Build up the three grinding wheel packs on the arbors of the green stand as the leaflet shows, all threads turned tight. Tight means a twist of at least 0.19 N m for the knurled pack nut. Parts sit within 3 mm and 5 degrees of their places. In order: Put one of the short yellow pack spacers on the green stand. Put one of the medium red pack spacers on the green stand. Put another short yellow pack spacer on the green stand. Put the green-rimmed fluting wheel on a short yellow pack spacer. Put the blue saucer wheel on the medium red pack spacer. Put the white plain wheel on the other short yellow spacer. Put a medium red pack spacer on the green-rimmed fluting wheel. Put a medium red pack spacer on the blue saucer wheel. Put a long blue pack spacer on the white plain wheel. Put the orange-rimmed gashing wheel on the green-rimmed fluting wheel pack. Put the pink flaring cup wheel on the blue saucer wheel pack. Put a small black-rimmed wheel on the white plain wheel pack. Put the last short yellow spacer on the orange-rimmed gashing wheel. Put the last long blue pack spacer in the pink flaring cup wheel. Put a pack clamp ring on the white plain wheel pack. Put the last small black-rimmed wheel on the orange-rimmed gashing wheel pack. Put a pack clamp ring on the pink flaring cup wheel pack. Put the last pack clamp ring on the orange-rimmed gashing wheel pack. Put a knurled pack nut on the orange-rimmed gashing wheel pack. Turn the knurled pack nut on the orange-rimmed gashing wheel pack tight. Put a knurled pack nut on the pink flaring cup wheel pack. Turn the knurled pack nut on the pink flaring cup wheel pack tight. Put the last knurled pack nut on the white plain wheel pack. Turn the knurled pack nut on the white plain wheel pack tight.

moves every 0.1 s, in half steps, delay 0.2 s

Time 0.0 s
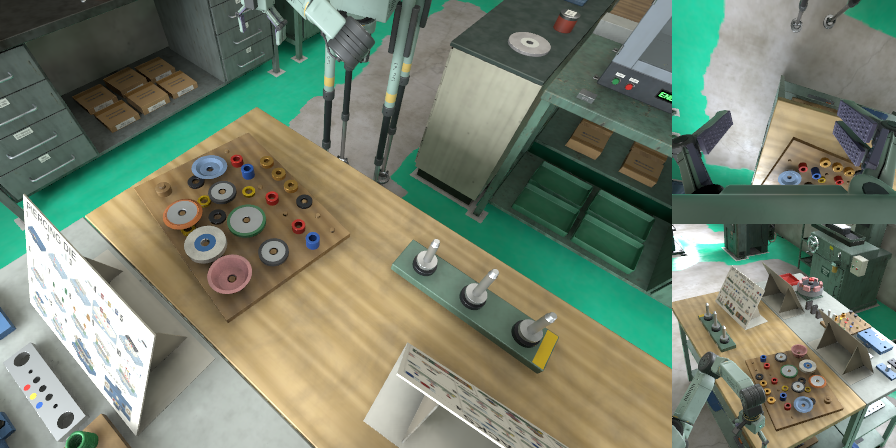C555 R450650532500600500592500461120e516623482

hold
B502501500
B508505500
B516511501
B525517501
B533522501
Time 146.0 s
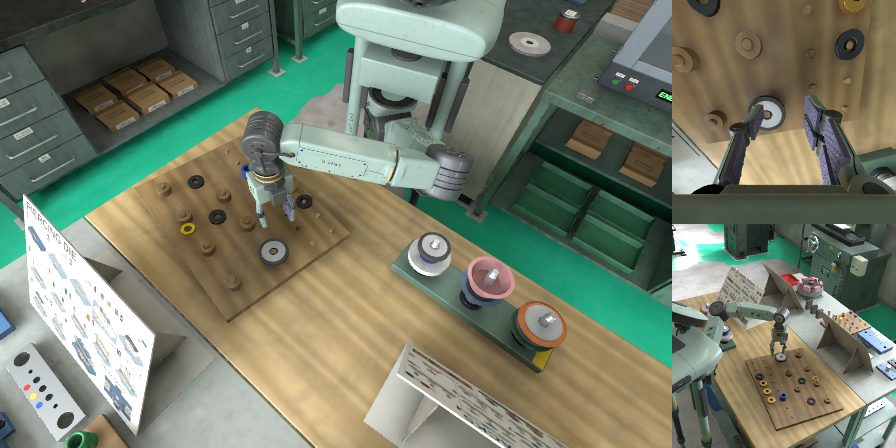C555 R470674379501600501588499548052e561631379

R392520507500512502500
R392520507498512502500
R390520509498514502500
R392518507500514502500
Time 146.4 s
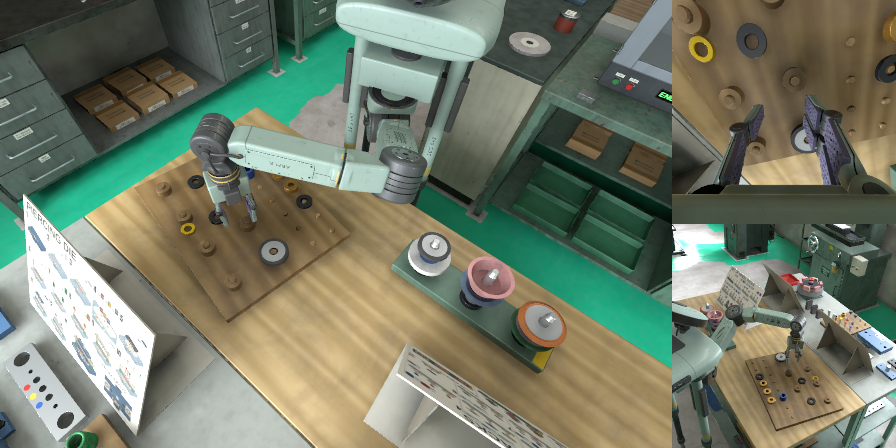C555 R447678381501600501592499540052e538632377

R394518508500512502500
R401518506498512502500
R421514505498510504500
R447510502498506504500
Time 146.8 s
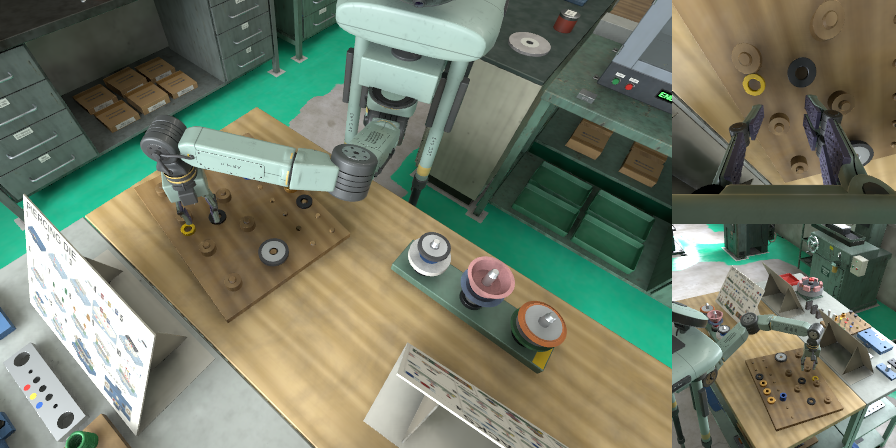C555 R421682384501600501595498530052e509637383

R470506500
R484504498
hold
hold
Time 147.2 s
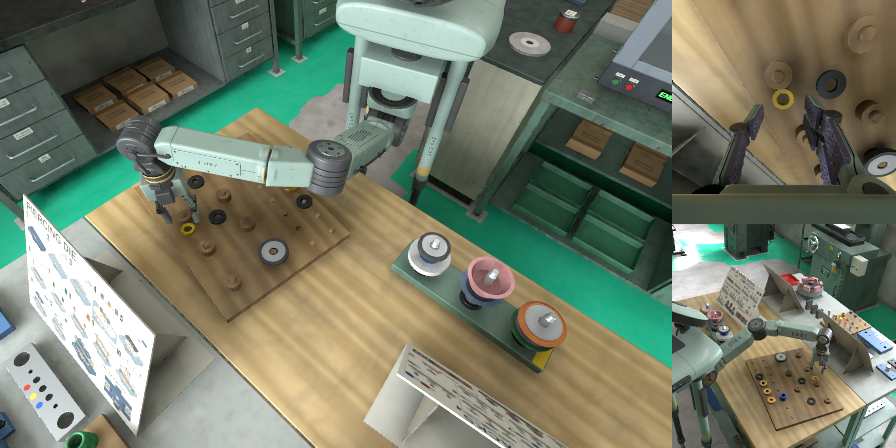C555 R413683385500600500596500527052e502638386

R500500500
hold
R500502500
R500514500
R502528500
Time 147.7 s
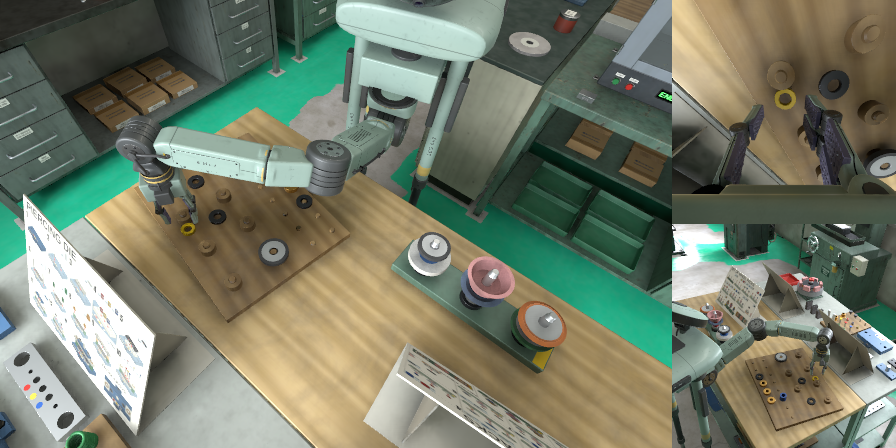C555 R413684385500600500596500527052e502639386

R502542500
R502548500
R502542500
R500530498500502500500
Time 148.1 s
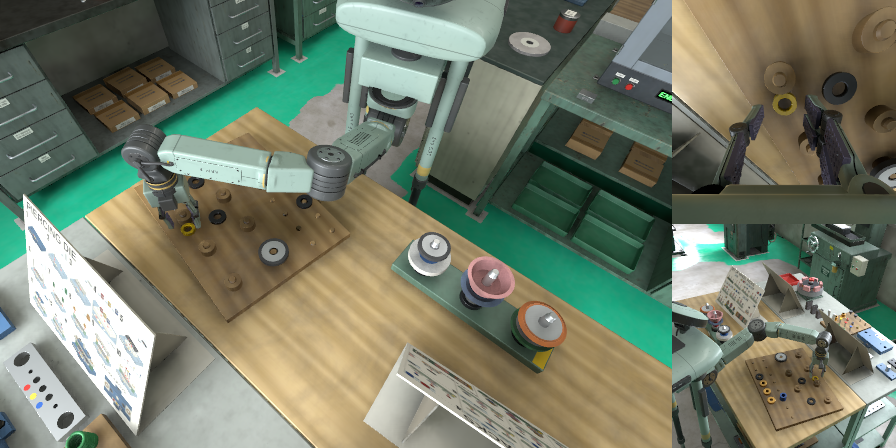C555 R413690385500600500596500527052e502641384

R500516500
hold
hold
R500498500500500500470
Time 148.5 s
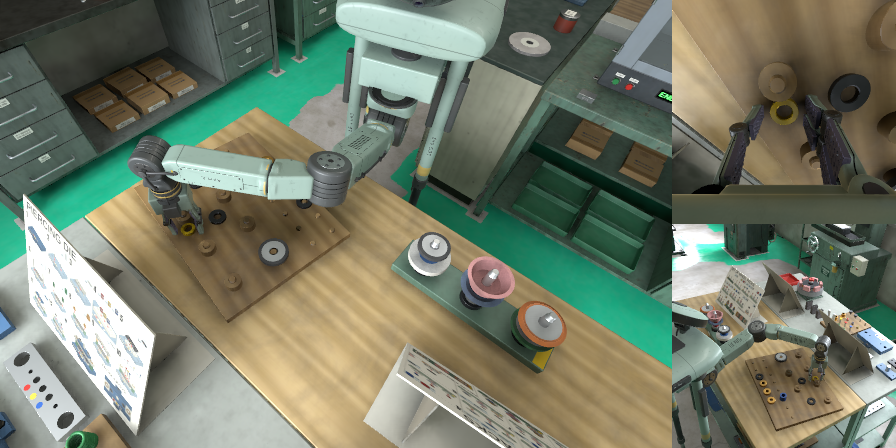C555 R413696385500600500597500526052e503644383

hold
R500500500
hold
hold
hold
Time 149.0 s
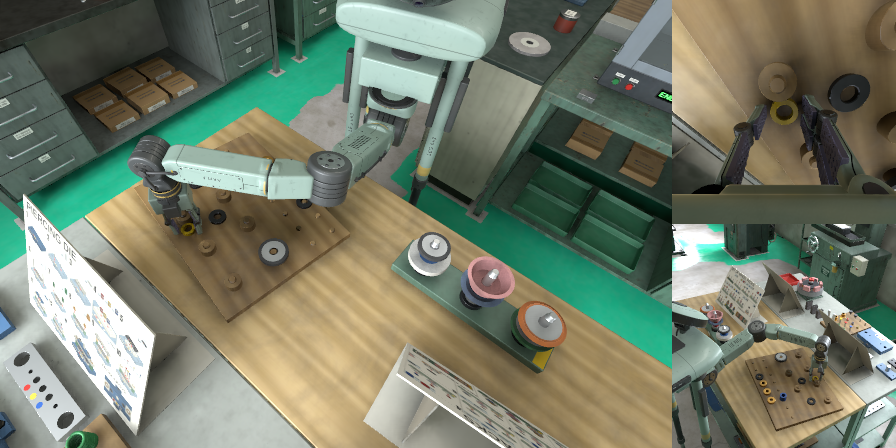C555 R413696385500600500597500526037e503644383

hold
hold
hold
hold
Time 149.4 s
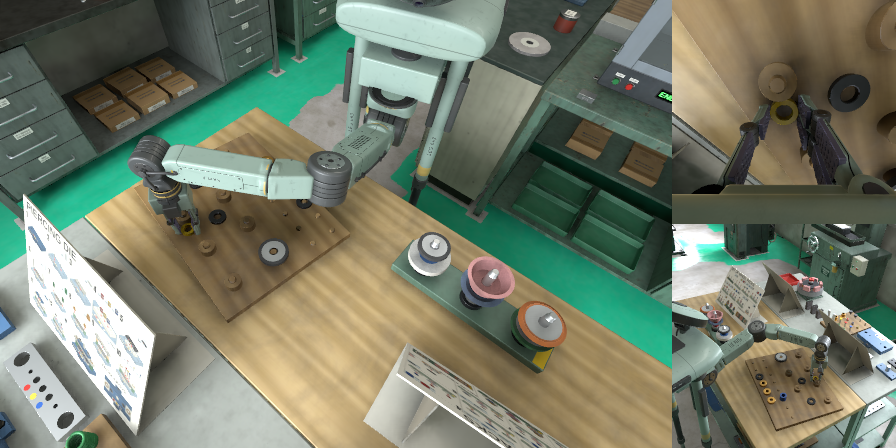C555 R413696385500600500597500526035e503644383

R500476500
R500452500
R506428501500498500500
R516418498500494500500
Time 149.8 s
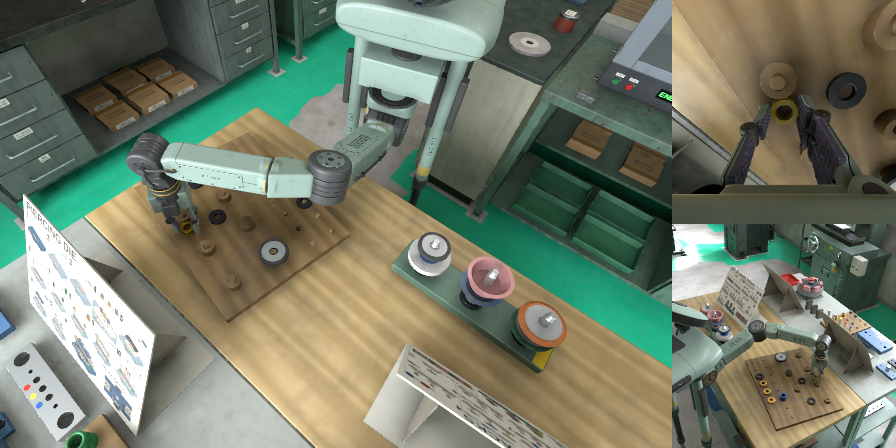C555 R413693385500600500597500526034e503643383

R547428496500492500500
R580446491500492500500
R600466490502492498500
R608478491502492498500
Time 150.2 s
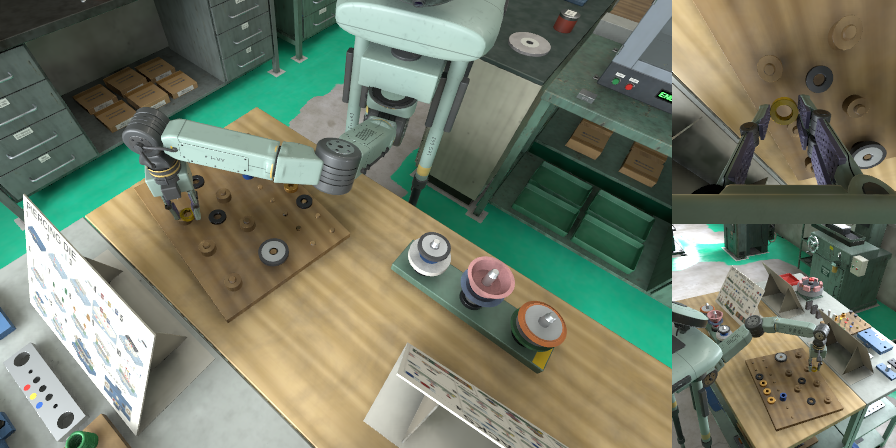C555 R420677384499600499595501530034e507636384

R612482489502492498500
R612482489502492498500
R614482489502490498500
R614482491500490498500
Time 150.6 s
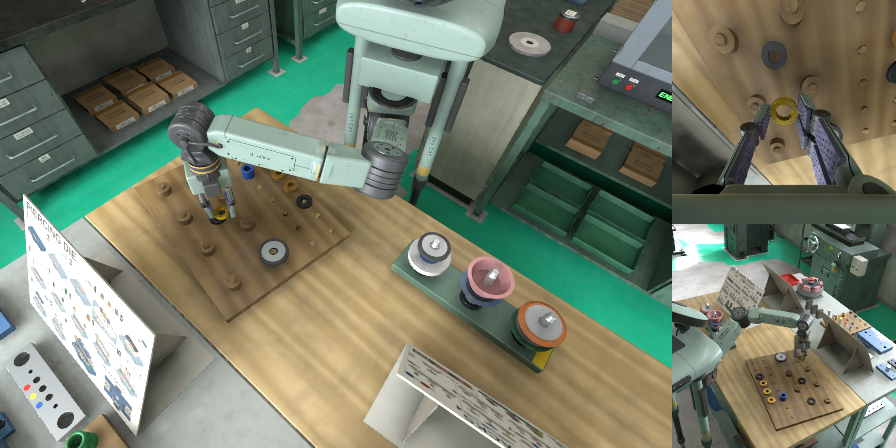C555 R443672382499600500593501536034e529631378

R612482489500490498500
R612482489502492496500
R610482489502492496500
R612482489502490498500e604500526
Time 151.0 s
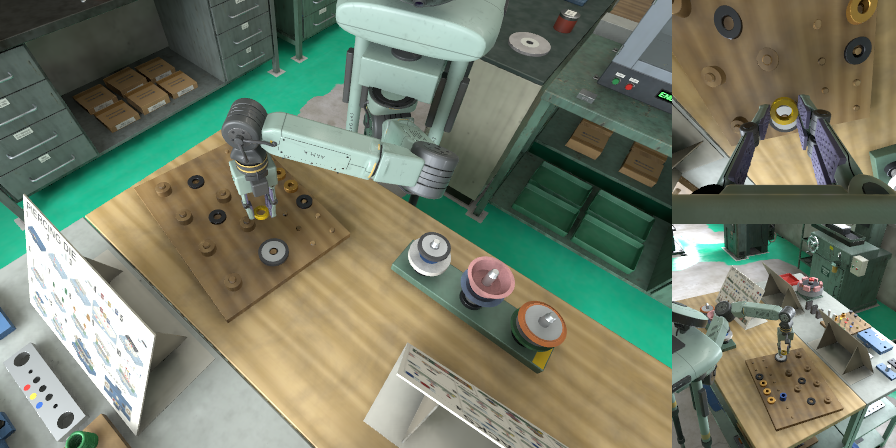C555 R467668379499600499590501543034e553629378

R612482491500490498500
R610482491500492498500
R610482489502492498500
R612482489502492498500
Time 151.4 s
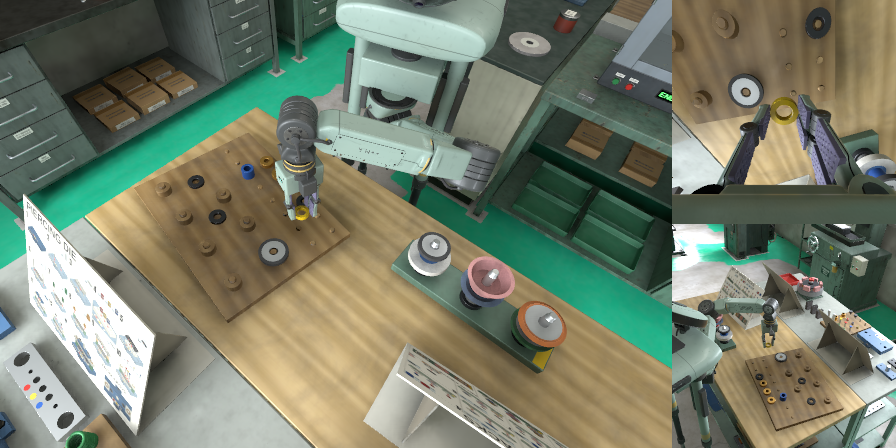C555 R491664377500600499587501549034e575630383

R614482489500490498500e589514551
R614482489500490498500e588494571
R610482487502492498500e580488576
R613484481500492498500e573484583
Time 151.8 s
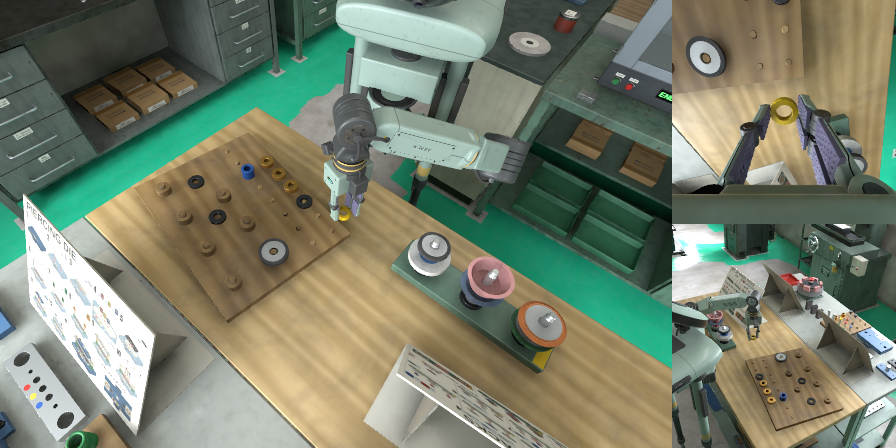C555 R515660375499600500584501555034e595633392

R610488473500492500500e560496572
R607488466500490500500e548494568
R601492460500490498500e535492559
R600494452500492498500e527502542
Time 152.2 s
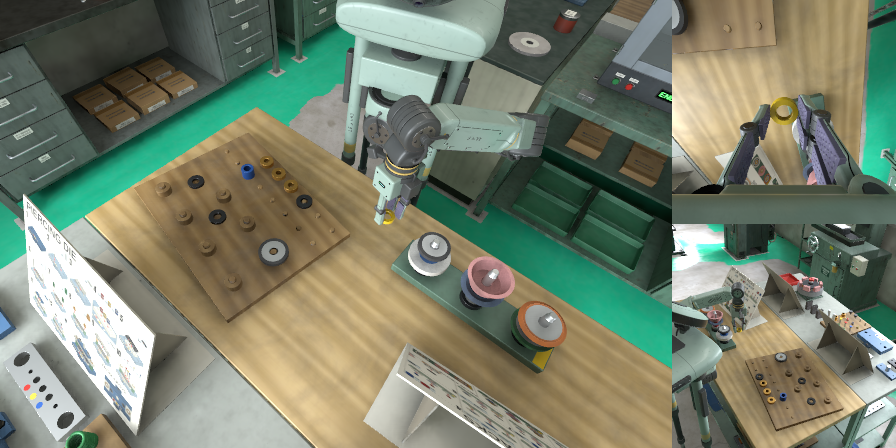C555 R539656370499600500580501560034e611631409

R597496443500492500500e519502530
R598500437500490500500e512502520
R592500436498490498500e505506505
R590500434498490498500e502504498
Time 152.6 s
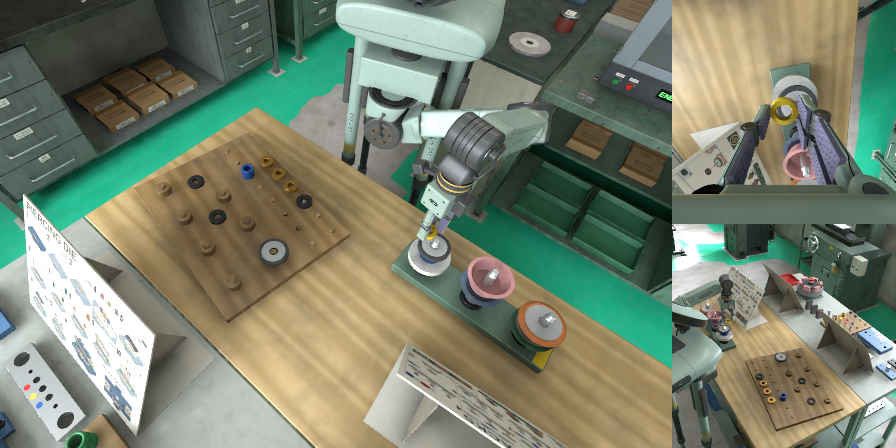C555 R564655357499600501575500566034e617631419

R593502433498492498500e496496498
R595502433498492498500e493496491
R592502435498490498500
R590502434498490498500
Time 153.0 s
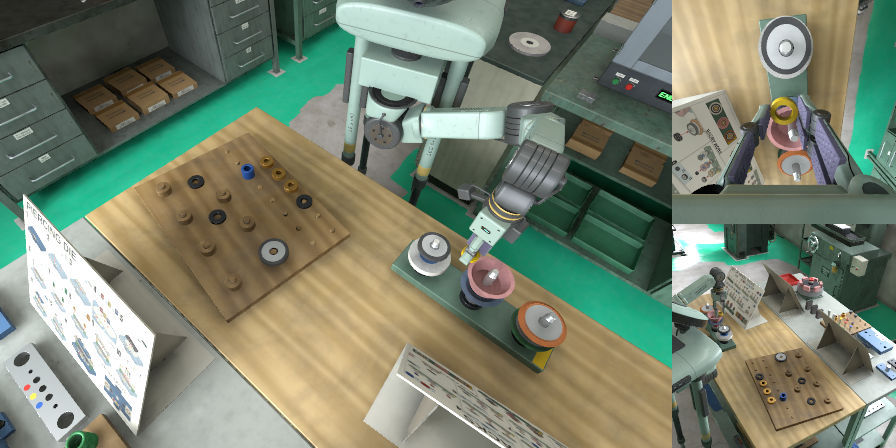C555 R584655343499600501571500571034e617631418

R593502433498490498500
R591506432498492498500
R584516434496494498500
R578526437496494498500
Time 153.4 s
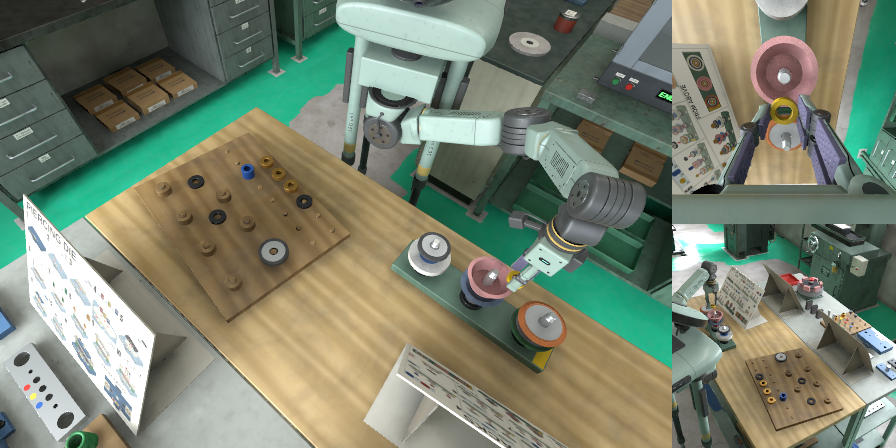C555 R601655331499600501566500575034e614632413

R559526449
R539522464
R517512480
R505504493
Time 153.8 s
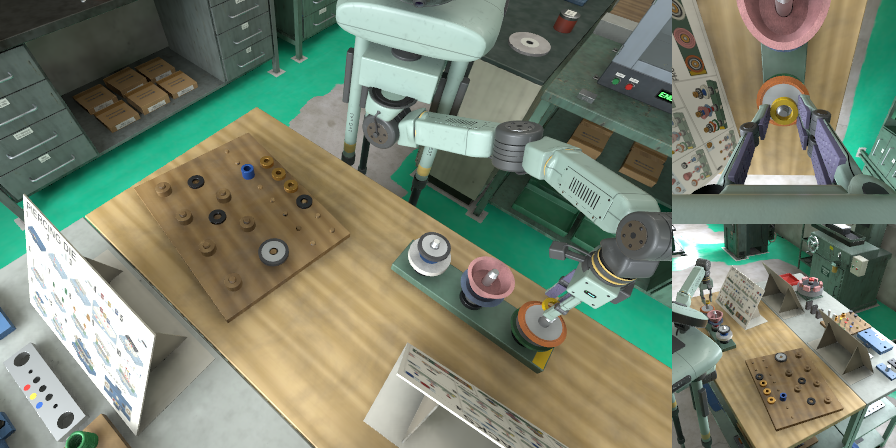C555 R616660320499600500564501577034e607634403

R500500498500500498500
hold
hold
hold
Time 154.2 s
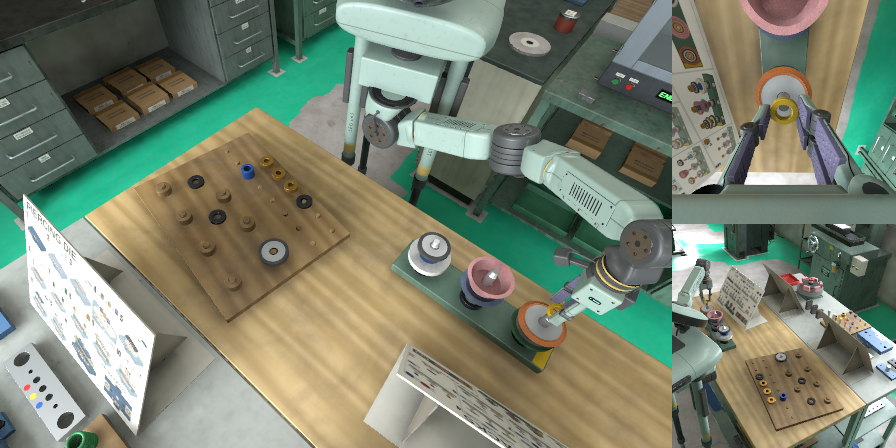C555 R618661318500600500564500577034e605634401

hold
R498510498
R498520498
R500524500
R502524500
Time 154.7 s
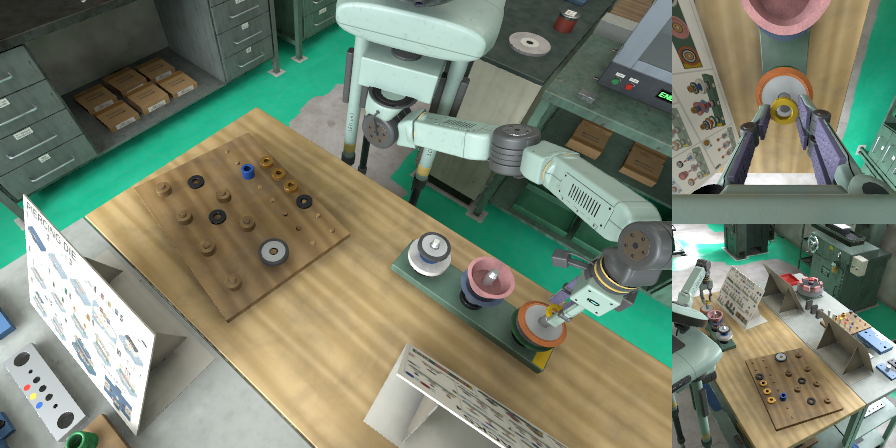C555 R617663318500600500564500577034e606636401

R500530500
R500534500
R500532500
R500524500
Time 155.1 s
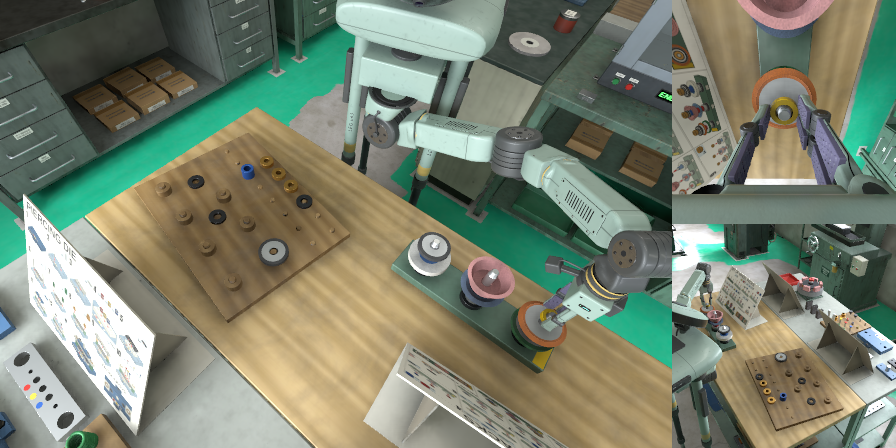C555 R618668318500600500564500577034e608638402

R500512500
hold
hold
R500500500500500500514
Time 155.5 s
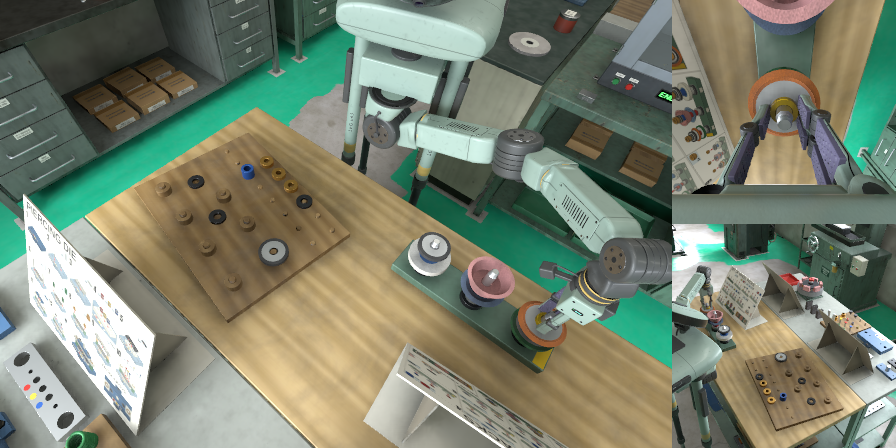C555 R618672318500600500564500577034e611640403

hold
hold
hold
hold
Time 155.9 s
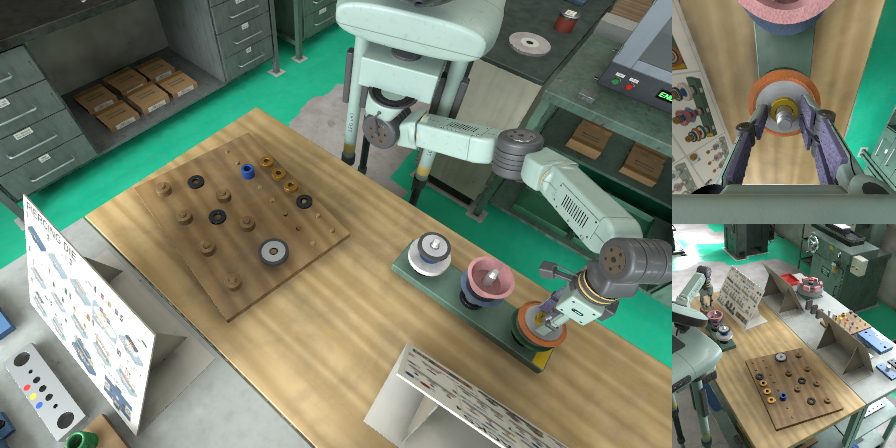C555 R618672318500600500564500577046e611640403

hold
R500488500
R500466500
R494444503
R487426509
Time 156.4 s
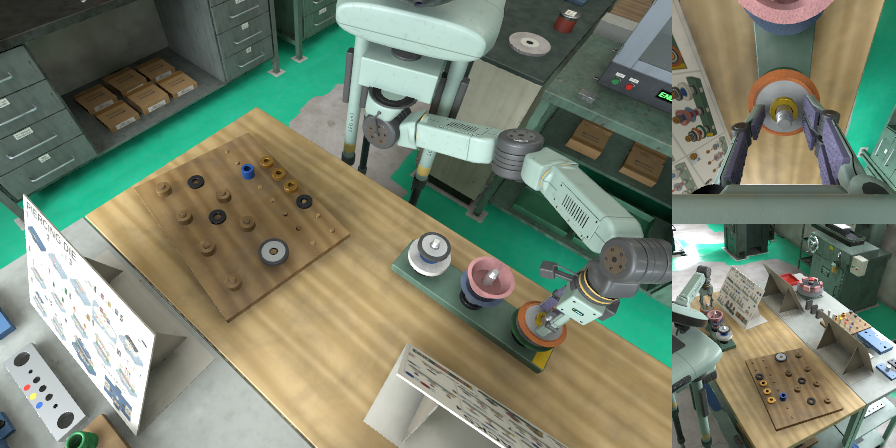C555 R618670318500600500564500577049e609639402

R467432522500500500504
R438458543
R420486559
R412496566
